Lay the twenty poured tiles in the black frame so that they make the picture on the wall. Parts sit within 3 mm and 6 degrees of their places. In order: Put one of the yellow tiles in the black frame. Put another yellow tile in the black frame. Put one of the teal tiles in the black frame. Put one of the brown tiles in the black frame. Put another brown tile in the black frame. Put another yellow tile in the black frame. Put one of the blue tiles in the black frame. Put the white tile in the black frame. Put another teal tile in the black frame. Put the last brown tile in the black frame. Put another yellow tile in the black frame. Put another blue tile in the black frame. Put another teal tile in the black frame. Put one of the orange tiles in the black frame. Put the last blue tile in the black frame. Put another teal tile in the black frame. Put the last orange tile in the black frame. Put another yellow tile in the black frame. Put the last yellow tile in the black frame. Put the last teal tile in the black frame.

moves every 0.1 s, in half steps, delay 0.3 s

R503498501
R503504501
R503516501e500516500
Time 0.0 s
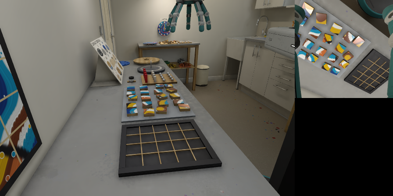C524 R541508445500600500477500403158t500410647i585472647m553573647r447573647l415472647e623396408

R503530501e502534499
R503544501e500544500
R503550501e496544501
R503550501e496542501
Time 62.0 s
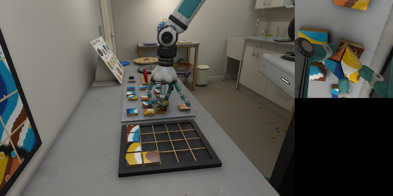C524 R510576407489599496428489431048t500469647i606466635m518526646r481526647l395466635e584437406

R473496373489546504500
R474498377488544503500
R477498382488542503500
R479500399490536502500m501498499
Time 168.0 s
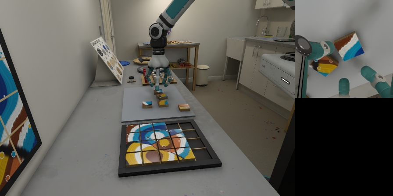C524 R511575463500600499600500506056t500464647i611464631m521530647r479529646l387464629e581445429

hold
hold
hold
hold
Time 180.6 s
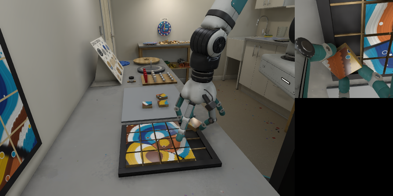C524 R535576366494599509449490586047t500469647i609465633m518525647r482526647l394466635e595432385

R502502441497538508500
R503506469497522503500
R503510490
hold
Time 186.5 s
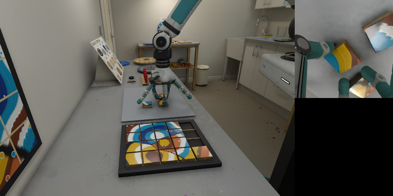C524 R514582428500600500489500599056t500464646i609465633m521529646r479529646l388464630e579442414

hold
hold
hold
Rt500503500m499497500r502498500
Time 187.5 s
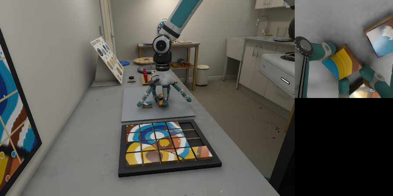C524 R513584428500600500489500599048t500468647i609465633m518526647r481526647l388464630e578443415

Rt500504498i502499498l504501503
R503488501t500505499i501500499m499498500r500499500l505501504
R503470501m499498500
R506464489498482501500i501500499r500498499l503501503
R513472467496454501500t500502499m499497499r501497499
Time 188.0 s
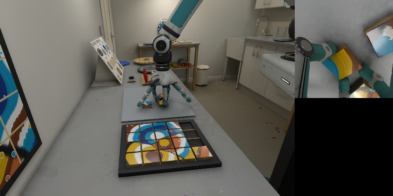C524 R513583428500600500489500599048t500469646i608465634m519526646r481526647l391465632e578443414

R519482445496430501500
R522488435495414504500
R524492430493408505500t500503499l499500499
R524496430493408505500
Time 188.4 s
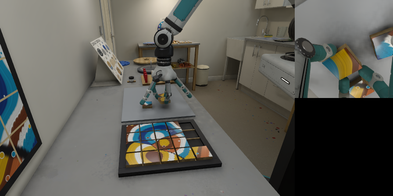C524 R516577420499600498453501588047t500469647i606466635m518526647r482526646l393465635e583439411

R522496431494408507500
R524496430495408509500r500498499l501500501
R524494430495408509500
R524496430495406509500
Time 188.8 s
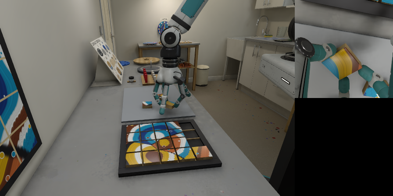C524 R520577404498600493408501539047t500469647i606466635m518526647r482526646l393465634e586436406

R524498430496406510500r500498500l499499499
R521496429494408513500
R524496430494408513500
R524498430495408515500
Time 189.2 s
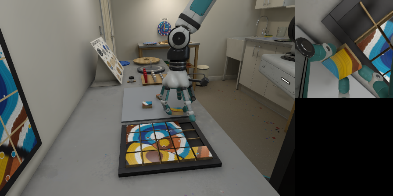C524 R524576391497599489402495480047t500469647i606466635m518526647r481526646l394465635e589434400

R524498430495408515500
R522498431496408517500
R521498434496412517500
R522498437498418516500
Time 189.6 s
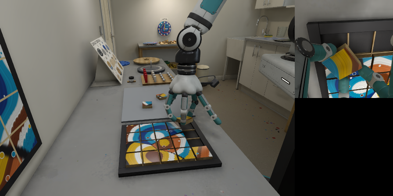C524 R529576375496599484437485424047t500469647i606466635m518526647r481526647l392465634e591433395

R520498447498430516500
R514500460496446512500
R509504475497464508500
R506510489500482504500
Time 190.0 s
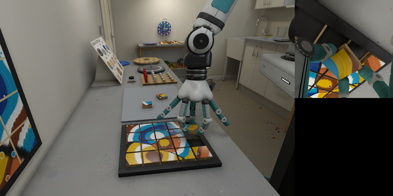C524 R533576361495598480493480402047t500469647i606466635m518526647r481526647l392465634e593432390

R503508497
hold
R501498502
R503498503
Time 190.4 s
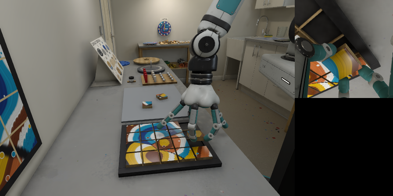C524 R534578358495598479510480403047t500469647i606466635m518526647r481526647l392465634e592433388

hold
R503502501498500501500
R503512503496500501500
R503516503494500502500
R501514504
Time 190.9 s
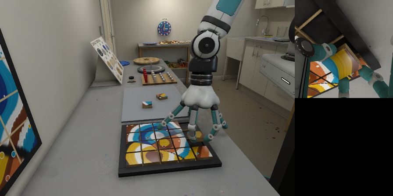C524 R534578358495598478510479403047t500469647i606466635m518526647r481526647l392465634e592433388

R501510504
R503504501
R505500502
R506500504
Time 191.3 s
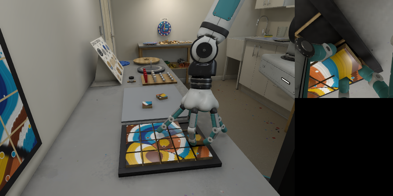C524 R534582358494597476511477403047t500469647i606466635m518526647r481526647l392465634e590435388

R505500507
hold
R503498503
hold
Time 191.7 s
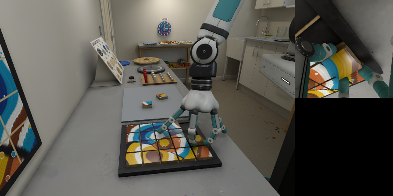C524 R534582358494597476511477403047t500469647i606466635m518526647r481526647l392465634e589435389

Rm501497500r501498499l499500499
Rt500501500i501499499m501498500r501499500
Rt500499500i501500500m499500500r500499500l501500500
Rm500500499r499500500l499500499
Rt500499500m501501500r499500500
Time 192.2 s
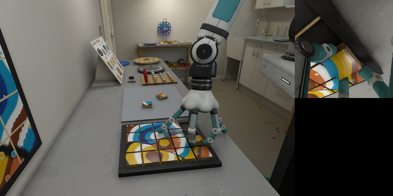C524 R534582358494597476511477403048t500469647i606466636m518527647r481527647l393465634e590435389

R503498501t500499500i500500501r499501500
Rt500498500i500499500m502501500r499501500
Rt500497500i500500501m502503500r498503500
Rt500497500m502502500r499502500
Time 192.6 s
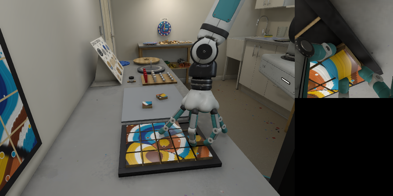C524 R534582359494597476511477403050t500468647i606466635m518528647r480527647l395466636e590435389

Ri501500499
Ri505498496m501500500l496499496
R501488504i506498495l493498494
R500470506i505498495
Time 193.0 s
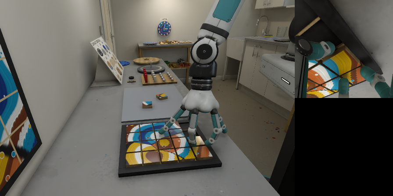C524 R534582359494597476511477403056t500465647i605466636m520530647r478530647l395466636e590435389

R496460532503496501500i503499497l493498494
R486466572506492500500
R477476608508490499500i504499496l497499497
R471482626511490500500
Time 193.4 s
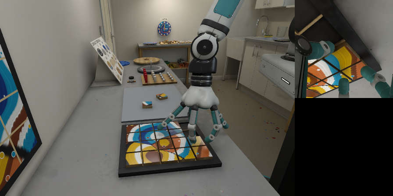C524 R534577361494597477512478403056t500464647i610465632m520530647r479530647l390464632e593432391

R470486630513488499500
R471490632513488499500i502499498l498499498
R471494632513488499500r500500499
R471494632513486499500
